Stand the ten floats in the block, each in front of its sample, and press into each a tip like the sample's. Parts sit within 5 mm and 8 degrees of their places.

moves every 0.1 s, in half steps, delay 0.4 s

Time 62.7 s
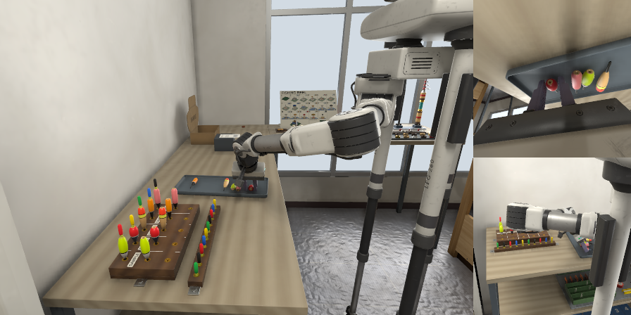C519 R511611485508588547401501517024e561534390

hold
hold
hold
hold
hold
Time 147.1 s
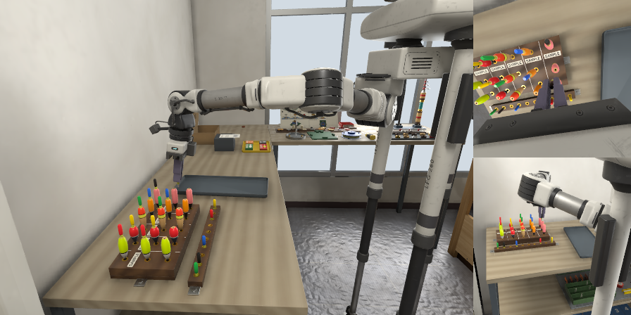C519 R452580441484599500506501600007e544514406

hold
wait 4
R498506500
R498510500
R498514500
R500516500
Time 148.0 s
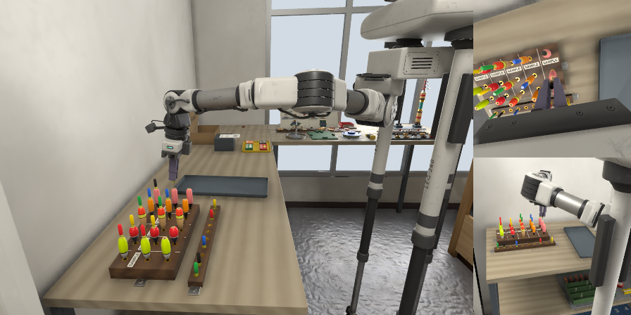C519 R450581442484599500506501600007e542515408

R500518500
R500518500
R498520498
R499524496
R500520498
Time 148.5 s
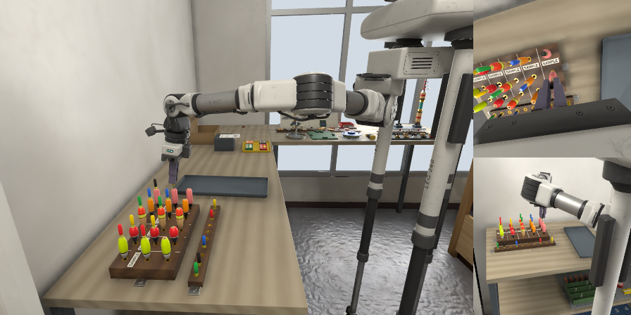C519 R450584442484599500506501600007e542517408

R500518498
hold
hold
R500510500500500498510
R500502498500500498513
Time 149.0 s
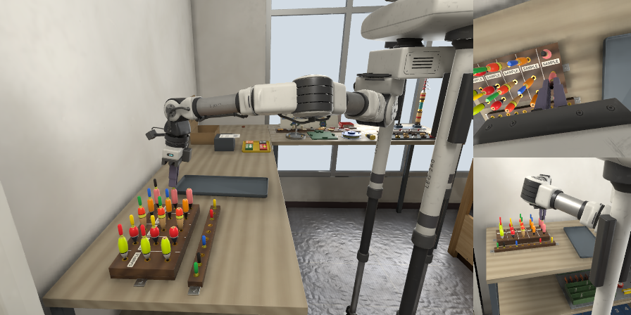C519 R449586441483599500506501600007e542518407

R500500498
hold
hold
R500498500
R500492500
R502482500
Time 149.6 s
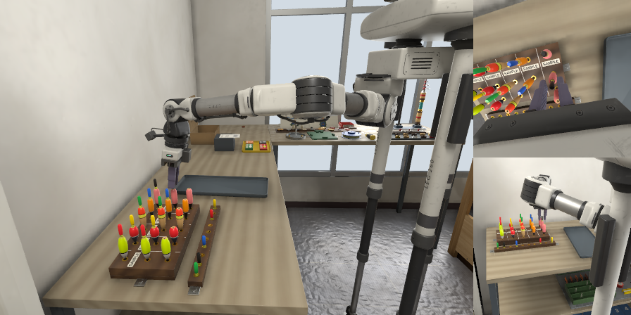C519 R449587441484599500506501600020e542518407

R507470497
R515468495
R532482489
R549502484
R565520475
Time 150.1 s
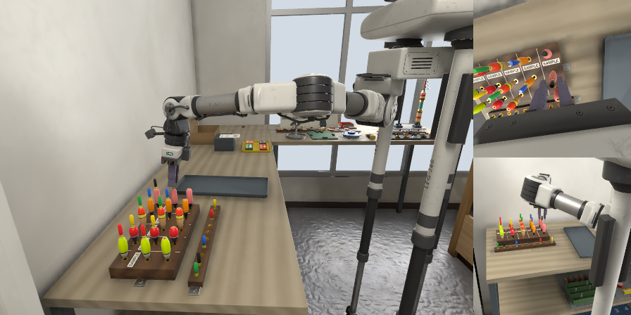C519 R450584441484599500506501600020e543516407

R576528471
R582530470
R580530471
R565534475
R548540482
